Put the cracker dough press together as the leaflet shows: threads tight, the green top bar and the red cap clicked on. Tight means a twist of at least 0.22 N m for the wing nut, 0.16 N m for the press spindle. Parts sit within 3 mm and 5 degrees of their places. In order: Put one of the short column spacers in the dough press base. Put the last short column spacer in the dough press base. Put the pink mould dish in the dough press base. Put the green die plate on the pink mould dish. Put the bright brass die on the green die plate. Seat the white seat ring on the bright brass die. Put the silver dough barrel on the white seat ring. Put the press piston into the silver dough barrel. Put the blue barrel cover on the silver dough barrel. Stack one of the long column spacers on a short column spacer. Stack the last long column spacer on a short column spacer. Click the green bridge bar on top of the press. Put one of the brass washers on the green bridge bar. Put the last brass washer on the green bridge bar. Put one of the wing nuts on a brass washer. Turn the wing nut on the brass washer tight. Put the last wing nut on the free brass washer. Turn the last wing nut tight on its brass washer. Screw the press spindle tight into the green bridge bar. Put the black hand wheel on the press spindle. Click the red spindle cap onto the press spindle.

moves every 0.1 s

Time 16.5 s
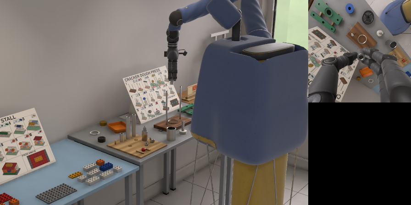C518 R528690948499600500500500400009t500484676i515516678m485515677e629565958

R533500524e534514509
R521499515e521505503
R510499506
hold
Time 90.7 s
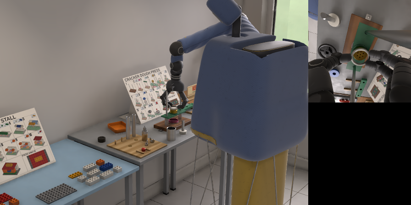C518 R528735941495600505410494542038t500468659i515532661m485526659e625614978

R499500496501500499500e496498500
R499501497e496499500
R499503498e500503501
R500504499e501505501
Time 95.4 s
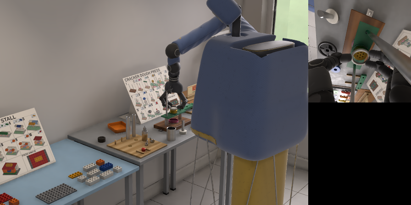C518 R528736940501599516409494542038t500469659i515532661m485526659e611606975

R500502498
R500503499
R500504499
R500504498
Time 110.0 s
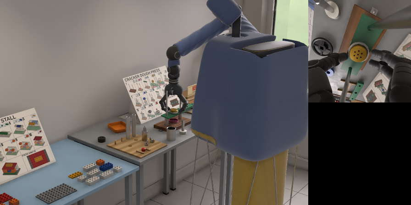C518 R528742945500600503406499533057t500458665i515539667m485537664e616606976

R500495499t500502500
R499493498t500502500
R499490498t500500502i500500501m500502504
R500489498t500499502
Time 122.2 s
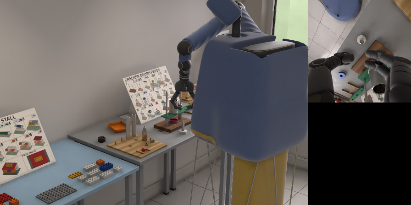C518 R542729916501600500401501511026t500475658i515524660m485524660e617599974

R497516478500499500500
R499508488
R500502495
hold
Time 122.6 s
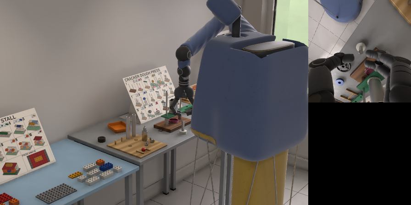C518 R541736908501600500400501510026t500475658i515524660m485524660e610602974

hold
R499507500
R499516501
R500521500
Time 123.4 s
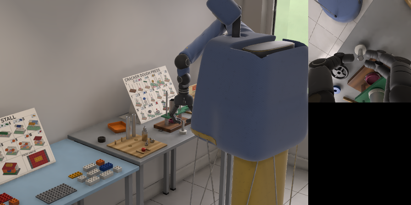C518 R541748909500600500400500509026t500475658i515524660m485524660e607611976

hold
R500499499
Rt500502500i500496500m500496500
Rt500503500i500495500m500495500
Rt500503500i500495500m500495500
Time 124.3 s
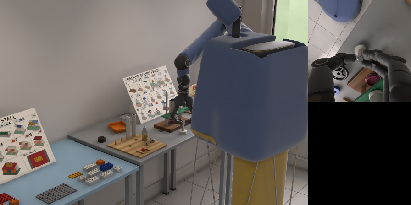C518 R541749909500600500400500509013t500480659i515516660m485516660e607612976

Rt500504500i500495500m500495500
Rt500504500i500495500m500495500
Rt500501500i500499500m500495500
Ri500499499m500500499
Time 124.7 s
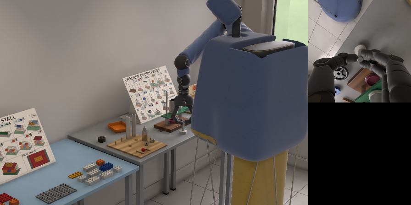C518 R541749909500600500400500509005t500483659i515512661m485509660e607612976

R500500499t500503498i500497498m500499499
Rt500504497i500496497m500499498
Ri500496498
Rt500504498i500496498m500497499
R500498498
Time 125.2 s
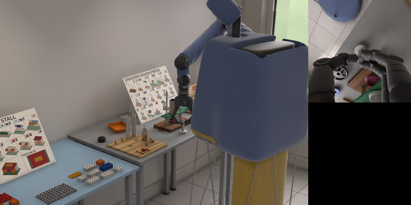C518 R541749909500600500400500509003t500485658i515511660m485509659e607612976

hold
Ri500496499
hold
hold
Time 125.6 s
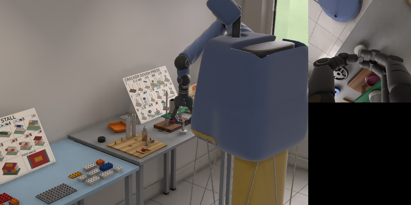C518 R541749909500600500400500509002t500485658i515510660m485509659e607612976

hold
hold
R500488499
R500476500
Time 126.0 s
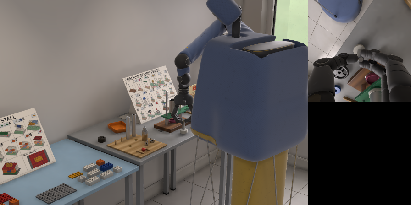C518 R541746909500600500400500509002t500485658i515510660m485509659e608611976

R500463505e519475498
R500453511e526467496
R499447518t500505498i500495497m500497498e533465495
R498446523i500494497m500496498e535466494
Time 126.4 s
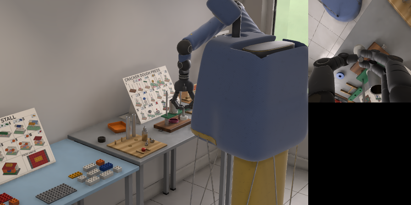C518 R541725915500600500400500509002t500485658i515510660m485509659e618597974

R496447526t500506497e534472494
R493449529e529475493
R487456532e520479493
R483464536e512484494
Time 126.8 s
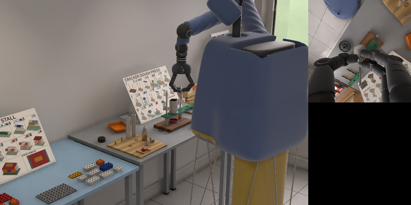C518 R537705929500600499400500509001t500486658i515510660m485508659e630585971

R480479539e503492497
R479493540e497501501
R483503531e494506503
R489506519e495507503
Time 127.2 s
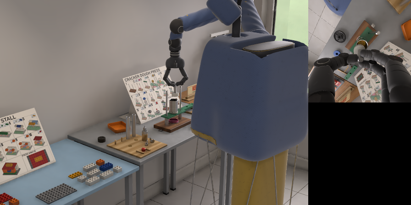C518 R529703945501600499400501509001t500486658i515510660m485508659e629584970

R495504508e498505502
Re501502501
hold
hold
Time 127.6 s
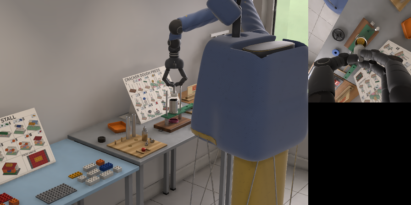C518 R529704946501600500400501509001t500486658i515510660m485508659e628585970

hold
hold
R499499497500500501500
R499499495
R500500494500500501500
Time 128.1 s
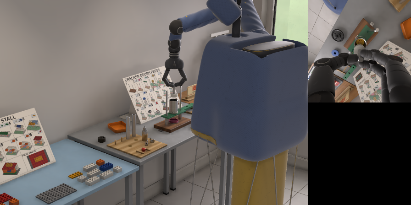C518 R528704945500600500400500509001t500486658i515510660m485508659e629585970

R499501494499500502500
R499501494
R500501494500501502500
R499502494
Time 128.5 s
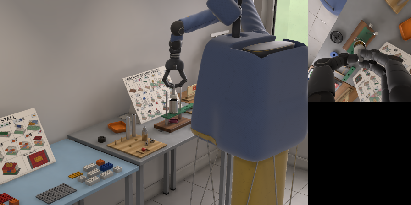C518 R528705943497600499400497509001t500486658i515510660m485508659e630586971

R500502494499500501500
R499501494499500501500
R500501496500500501500
R500502497500500501500
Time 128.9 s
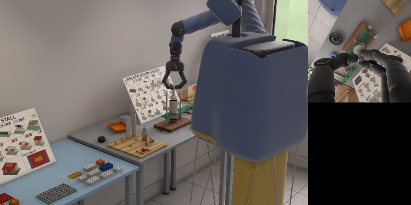C518 R528707942496600498401496509001t500486658i515510660m485508659e630588972

R500502497
R499502498
R499502498
R500502498
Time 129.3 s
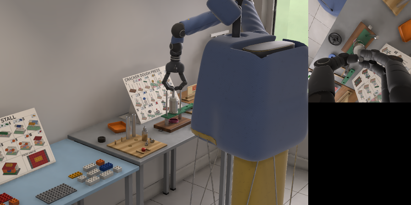C518 R528709941495600498401495510001t500486658i515510660m485508659e630589972

R500502499
R500503499
R500502498
hold
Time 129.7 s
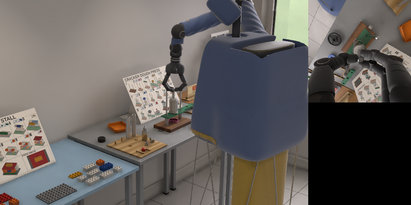C518 R528710941495600498401495510001t500486658i515510660m485508659e630590972

hold
R500500499
R500507499e498504501
R501516498e497508503
R501522498
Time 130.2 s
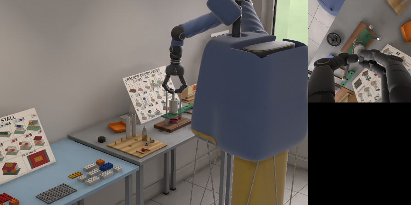C518 R528714941495600498401496510001t500486658i515510660m485508659e629592973

R501524499
R501519499
R501511498501499500500
R500504498
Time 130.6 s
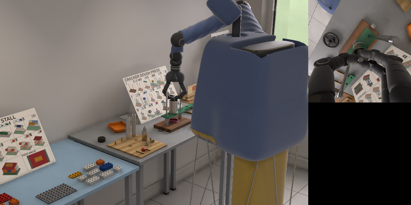C518 R528723941496600498400496509001t500486658i515510660m485508659e627597975

R500500498
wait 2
Rt500505498
Rt500502498i500498498m500500499
Rt500497500i500505499m500507500
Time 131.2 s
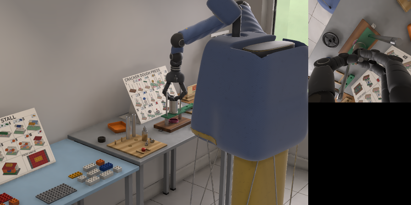C518 R528723941495600498400496509001t500485658i515510660m485508659e627597975

Rt500494501i500509500m500511501
Rt500494501i500509500m500511501
R500497499t500497501m500507501
R500488499t500489502i500510500m500510500
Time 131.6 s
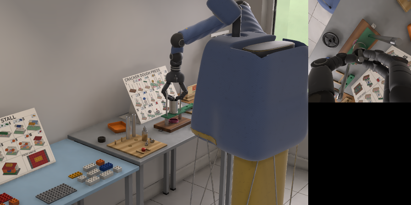C518 R528723941496600498400496509017t500480658i515519660m485519660e627597975

R501480499t500482503i500516501m500516501e508489497
R509477498500499500500t500483505i500516505m500516505e515488496
R520480497500497499500e524492498
R535491496500495499500t500496502e534499499
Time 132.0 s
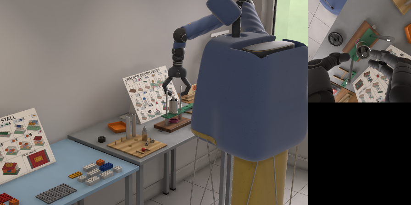C518 R533715941496600498400496506051t500462663i515536664m485536664e633592973

R547503496500493499500t500499500i500502501e542507500
R551518495500492499500t500500499m500501500e542516501
R548528498501493499500
R543533508501494498500t500499500
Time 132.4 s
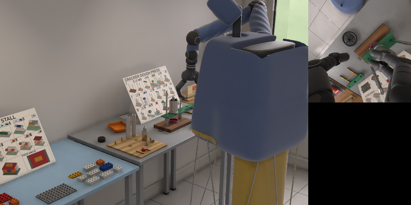C518 R554722940497600499400497496053t500461663i515537665m485537665e652598974

R538534519500496498500t500500501
R532535529500498498500e534526500
R528534536e529522498
R523531536502500499500e522519498
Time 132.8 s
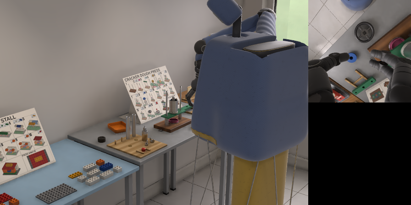C518 R569738953499600498400499491053t500461664i515537665m485538665e666609973

R519528534e519521499
R513521526e516522499
R509514517e513522499
R505506507e508515499
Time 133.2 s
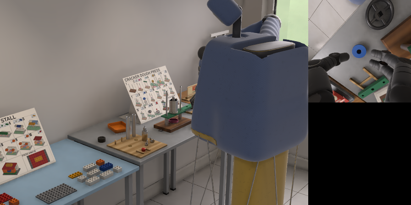C518 R575748965500600499400500491053t500461664i515537665m485538665e673617973

Re503506500
R499498499
hold
R500500499
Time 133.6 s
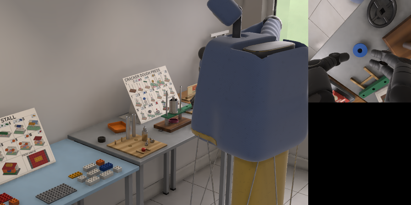C518 R575749966499600500400499492053t500461664i515537665m485538665e674618973

R500507499e500513501
R499515499e501522502
R499522499e496521503
R499524498500500499500e495517504
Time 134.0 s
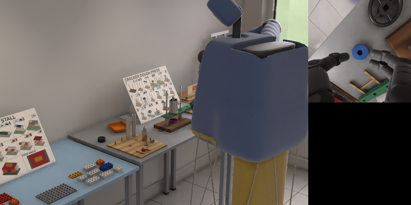C518 R575755966500600500400500492053t500461664i515537665m485538665e673625974

R499519498e495512503
R500515498t500502496i500497495m500497495e499509501
R500508499t500502498i500499500m500499500e501505501
R501504499t500503499i500498500m500498500e503504500
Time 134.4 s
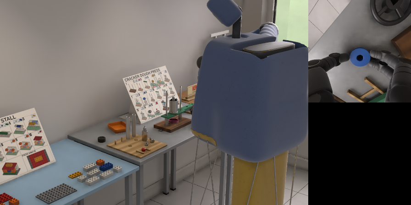C518 R575763966501600500400501492050t500463662i515536662m485536662e670628975

R500501499t500505499i500497500m500497500e501502500
Rt500506498i500495498m500495498e501503500
R500501499
Rt500504498i500495498m500496498
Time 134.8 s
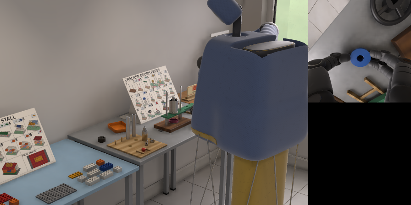C518 R575763966500600500400500492046t500465661i515534662m485534662e670628975

R501500499
Rt500505498
Rt500505498
hold
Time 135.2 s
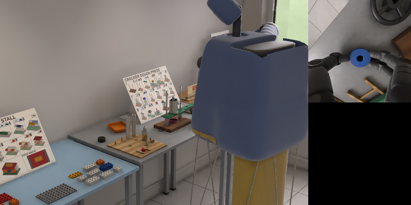C518 R575764966500600500400500492046t500465660i515534661m485534661e670629975

hold
R500489498
R499476496
R494464487
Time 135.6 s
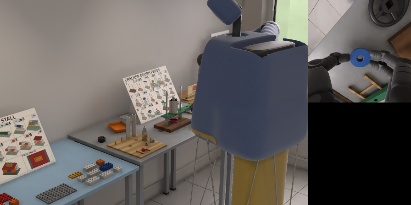C518 R574757965500600500400500492046t500465660i515534662m485534661e672627975

R489457477e496481499
R484455467e488477501
R480455461e482478503
R476456461e475477504
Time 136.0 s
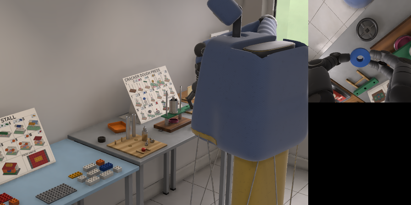C518 R567738951500600501400500492046t500465660i515534662m485534661e667618975

R472457464e468475503
R467457471499502499500e464473502
R461457479499505500500e462473500
R454461490499507500500
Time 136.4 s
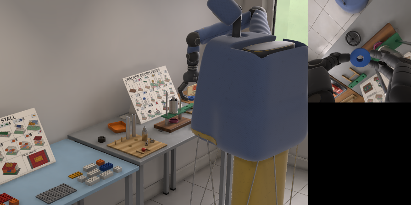C518 R552720940500600501400500497046t500465660i515534662m485534661e651605976

R451469499500508500500e456478498
R451481509500507500500e457473495
R454492515500506500500e461480495
R465500516500505500500e473496499
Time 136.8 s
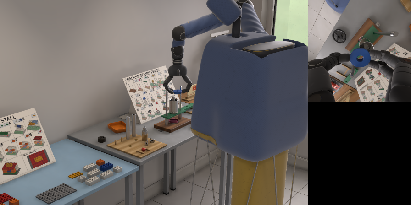C518 R533713944501600500400501506046t500465660i515534662m485534661e631594974

R479504512500503500500e484504501
R491502507
hold
hold
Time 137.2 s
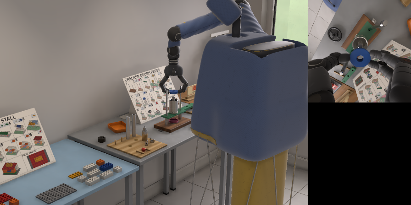C518 R528714947501600500400501509046t500465660i515534662m485534661e626595974

hold
hold
R500500496
R500501494
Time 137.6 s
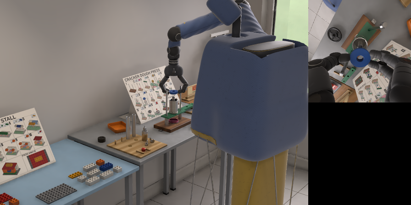C518 R528715947501600500400501509046t500465660i515534662m485534661e626595974

R500500493
R500500493
R500501493501500501500
R500501493
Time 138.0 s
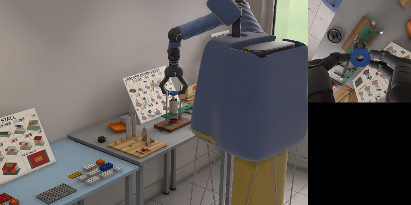C518 R528716944500600501400500509046t500465660i515534662m485534661e625595974

R500501493
R499501494
R499501495
R500500495
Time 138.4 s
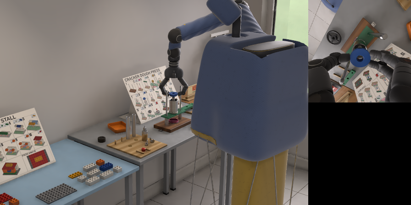C518 R527717942500600501400500509046t500465660i515534662m485534661e624596974

R500500495
R500501496
R500501497
R500502497
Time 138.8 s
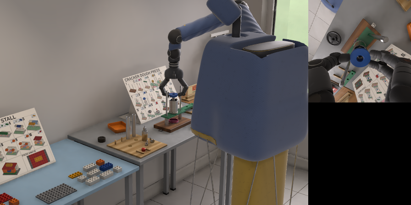C518 R527717941500600501400500509046t500465660i515534662m485534661e624596974

R500503498
R500504499
R500504499
R500504498
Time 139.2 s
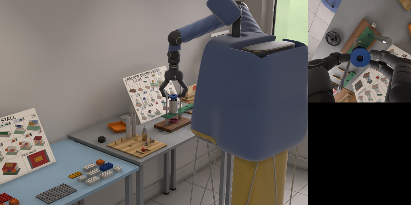C518 R527720941500600501400500509046t500465660i515534662m485534661e623598975

R500504498
R500504499
R500504499e501502501
R500504498
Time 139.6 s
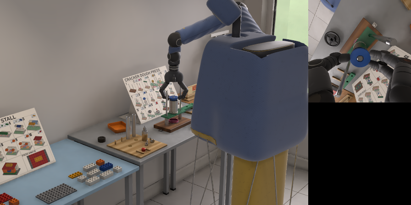C518 R528722941500600501400500509046t500465660i515534662m485534661e623599975

R500503498
R501504498
R501504498
R500504498
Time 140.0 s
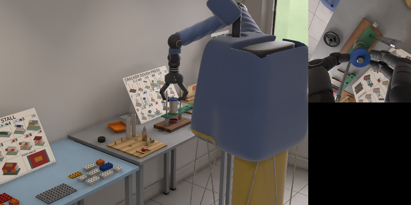C518 R528725941500600501400499509046t500465660i515534661m485534661e622600975

R500503498
R500498499
hold
hold
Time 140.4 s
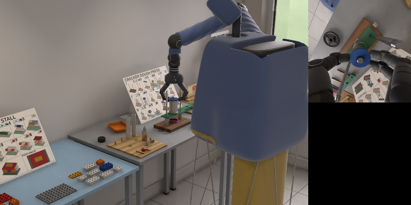C518 R528725941499600501400499509046t500465660i515534661m485534661e623600975

hold
hold
Ri500496498m500496499
Rt500503499i500497498m500497499
Rt500501500i500499500m500499500
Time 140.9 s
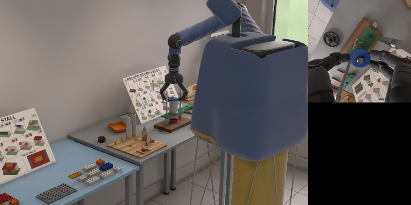C518 R528725941499600501400499509046t500465660i515534661m485534661e623600975

R500498498t500499500i500501502m500501502
Rt500498504i500502505m500503504
Rt500499503i500502505m500503505
hold
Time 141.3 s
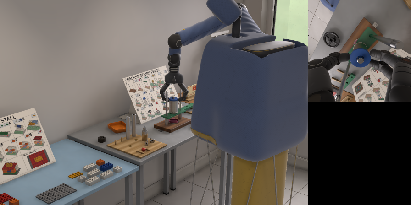C518 R528724941500600501400499509051t500463663i515537666m485537666e623600975

Rt500498502i500501500
Ri500501500m500501500
hold
Rt500499500i500501500
Rt500499500i500501500
hold
